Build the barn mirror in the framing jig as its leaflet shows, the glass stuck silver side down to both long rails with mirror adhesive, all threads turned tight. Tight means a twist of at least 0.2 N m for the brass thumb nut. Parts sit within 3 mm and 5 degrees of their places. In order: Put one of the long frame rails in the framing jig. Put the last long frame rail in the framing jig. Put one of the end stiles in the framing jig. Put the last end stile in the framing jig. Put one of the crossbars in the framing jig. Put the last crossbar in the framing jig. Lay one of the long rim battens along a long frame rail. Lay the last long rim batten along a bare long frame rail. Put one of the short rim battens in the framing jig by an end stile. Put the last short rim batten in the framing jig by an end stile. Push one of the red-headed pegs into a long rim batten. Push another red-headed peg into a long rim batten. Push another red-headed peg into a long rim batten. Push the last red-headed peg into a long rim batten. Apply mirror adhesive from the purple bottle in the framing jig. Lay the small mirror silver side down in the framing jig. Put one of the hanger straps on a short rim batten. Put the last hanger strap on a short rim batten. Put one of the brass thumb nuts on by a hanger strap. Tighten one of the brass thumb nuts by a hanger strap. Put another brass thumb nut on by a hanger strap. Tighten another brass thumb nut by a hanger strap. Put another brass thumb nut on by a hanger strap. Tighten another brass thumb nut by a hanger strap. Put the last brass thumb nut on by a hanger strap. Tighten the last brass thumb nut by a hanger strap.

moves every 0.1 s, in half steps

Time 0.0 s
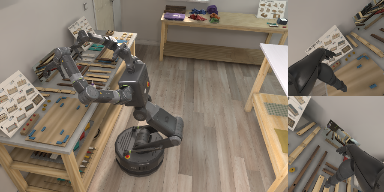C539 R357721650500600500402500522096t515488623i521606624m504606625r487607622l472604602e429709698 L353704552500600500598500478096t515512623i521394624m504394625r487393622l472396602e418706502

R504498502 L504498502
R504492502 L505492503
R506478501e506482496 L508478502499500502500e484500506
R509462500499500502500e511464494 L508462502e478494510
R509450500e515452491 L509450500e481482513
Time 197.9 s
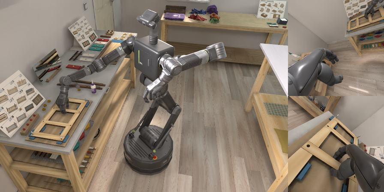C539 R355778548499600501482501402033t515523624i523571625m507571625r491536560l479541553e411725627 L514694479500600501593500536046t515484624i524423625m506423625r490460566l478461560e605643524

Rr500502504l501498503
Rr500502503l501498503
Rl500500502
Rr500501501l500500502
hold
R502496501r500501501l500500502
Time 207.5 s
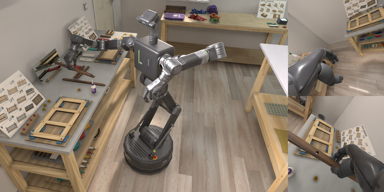C539 R364722606500600500448500415017t515532624i523563625m506563625r490536561l479539553e410710687 L514694480500600500593500536046t515484624i524423625m506423625r490460566l478461560e605643524

R514534412498538499500
R516534413500538500500
R516534413500538500500
R515534410499538502500
R514532412499538502500
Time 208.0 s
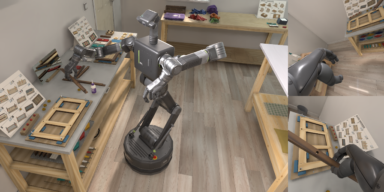C539 R368732582500600500422500438017t515532624i523563625m506563625r490536561l479539553e406718668 L514694480500600500593500536046t515484624i524423625m506423625r490460566l478461560e605643524

R516532413500538500500
R515532414500538500500
R516534413500538500500
R514534412500538500500
R516534413500538500500e516504397
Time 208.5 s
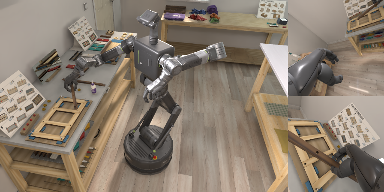C539 R372741559501600500405501469017t515532624i523563625m506563625r490536561l479539553e407723641 L514694480500600500593500536046t515484624i524423625m506423625r490460566l478461560e605643524

R515532414499538502500e523498398
R515532414499538502500e531496395
R515534414500538500500e537490391
R515534414500538500500
R514536416499538502500
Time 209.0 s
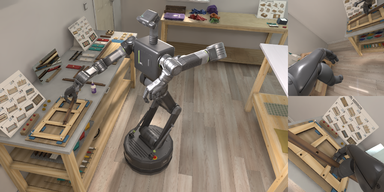C539 R376750535501600500400501503017t515532624i523563625m506563625r490536561l479539553e415721613 L514695479500600500593500536046t515484624i524423625m506423625r490460566l478461560e605643524

R514550427499532502500
R511564443500526500500e555476419
R505560469500516500500e533480451
R501544489e515490481
R497522501e503498497
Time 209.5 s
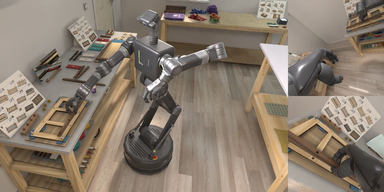C539 R377764524500600501402500519017t515532624i523563625m506563625r490536561l479539553e426716596 L514694479500600501593500536046t515484624i524423625m506423625r490460566l478461560e605642524

R500508504
R500500504
hold
hold
hold
R500496504
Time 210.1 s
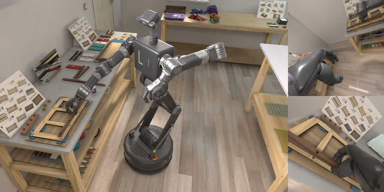C539 R378765524500600500402500519017t515532624i523563625m506563625r490536561l479539553e426716596 L514695479500600501593500536046t515484624i524423625m506423625r490460566l478461560e605643524

R499496506
hold
hold
hold
R501500503499502502500
R501504503
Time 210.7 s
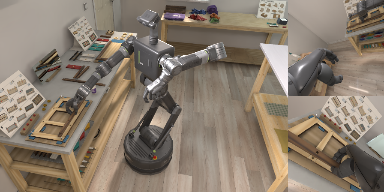C539 R377764525500600500402500520017t515532624i523563625m506563625r490536561l479539553e426717597 L514694479500600501593500536046t515484624i524423625m506423625r490460566l478461560e605643524

R503508503497500501500e494498504
R503506503497500501500e492496507
R500504504e494494504
R501504503e498494499
R499504502e498492499
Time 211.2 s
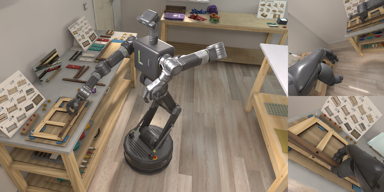C539 R378767525499600499402499520017t515532624i523563625m506563625r490536561l479539553e424716598 L514694479500600501593500536046t515484624i524423625m506423625r490460566l478461560e605642524

R501504503
R498506504
R501508503
R501508503
R501504503
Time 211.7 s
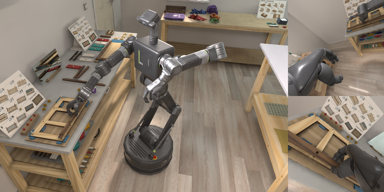C539 R378769525499600499402499520017t515532624i523563625m506563625r490536561l479539553e425716597 L514694479500600501593500536046t515484624i524423625m506423625r490460566l478461560e605642524

hold
hold
R501498503
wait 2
R499502502
R499506502e501494498
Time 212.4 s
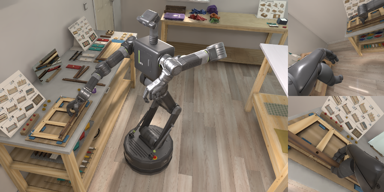C539 R378770525499600499402499520017t515532624i523563625m506563625r490536561l479539553e425716597 L514694479500600501593500536046t515484624i524423625m506423625r490460566l478461560e605642524

R501508503e499494497
R501506503e500496500
R501508503e501496498
R499508502e503496499
R499506502e501496498
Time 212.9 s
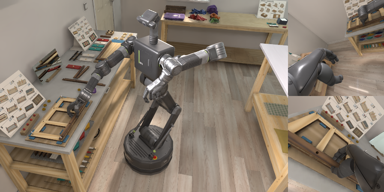C539 R378773525499600499402499520017t515532624i523563625m506563625r490536561l479539553e425715597 L514694479500600500593500536046t515484624i524423625m506423625r490460566l478461560e605642524

R501506503e501496498
R501508503e503496499
R501508503e502496496
hold
hold
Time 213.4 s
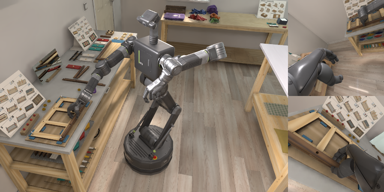C539 R378775525499600499402499520017t515531624i523563625m506563625r490536561l479539553e425714596 L514695479500600501593500536046t515484624i524423625m506423625r490460566l478461560e605643524

R501500503499500497500
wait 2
Rt501513496i499493498m500493497
Rt500504499i500498499m500498499
Rt500499500i500501500m500501500
Rt500499500i500501500m500501500
Rt500498500i500502500m500502500
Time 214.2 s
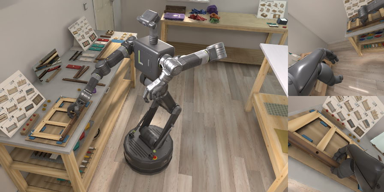C539 R378775525500600499402500520020t515529624i524565625m506565625r490536561l479539553e425714597 L514694479500600501593500536046t515484624i524423625m506423625r490460566l478461560e605643524

Rt500498500i500502500m500502500
Rt500495500i500505500m500505500r500501501l500500501
Ri500505500m500505500r500502502l500500503
Ri500505500m500505500l500500503
Rl500500504
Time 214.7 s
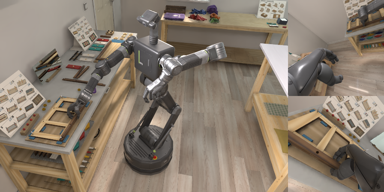C539 R378775525500600499402500520031t515525624i523571625m506571625r490537563l479539556e425714597 L514694479500600501593500536046t515484624i524423625m506423625r490460566l478461560e605643524

Rm500502501r500501501l500499502
Rr500501501l500500502e499492497
Rm501500501r500501501l500500502
Ri500498500r500501501
R499496502r500501501
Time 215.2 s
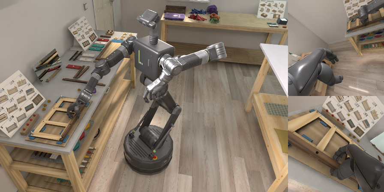C539 R378775525500600499402500520031t515524624i524571625m507571625r490539565l478539560e424713597 L514694479500600500593500536046t515484624i524423625m506423625r490460566l478461560e605642524

R499484502i500498500r500501501
R500468504m500499500r500501501
R499446513500498500500
R498430523500494500500e458472538
R494420541500486500500e442470564
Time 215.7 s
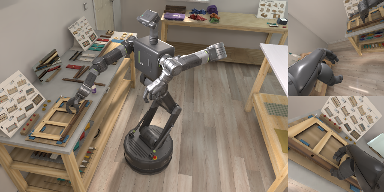C539 R378762528499600499401500517030t515524624i523569625m507570626r490540566l478539560e419710601 L514694479500600501593500536046t515484624i524423625m506423625r490460566l478461560e605642524

R494422561500480500500m499499499e436474583
R491424577501474498500m499499500e437476599
R491426586501470498500e443474610
R491428591501468498500
R491430591501468498500
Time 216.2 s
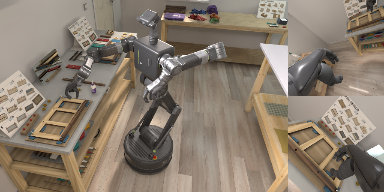C539 R375743548500600499400500492030t515524624i523569625m506569626r490540566l478539560e403703628 L514694480500600501593500536046t515484624i524423625m506423625r490460566l478461560e605643524

R490428588501468498500
R490426588500468500500
R490430588500468500500
R490434590501468498500
R488440598501468498500
